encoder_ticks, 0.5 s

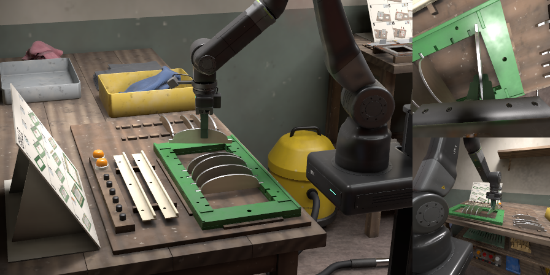R joints 12 32 98 0 50 5, 468 -156 945, 0 0 -100, -29 -96 0, 5. Torso joints 469. Base. Camera 968 1551 1625, -26 -89 -36, -96 28 0
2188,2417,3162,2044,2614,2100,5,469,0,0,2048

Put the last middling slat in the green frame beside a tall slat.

2094,2401,3210,2048,2579,2002,0,469,0,0,2048
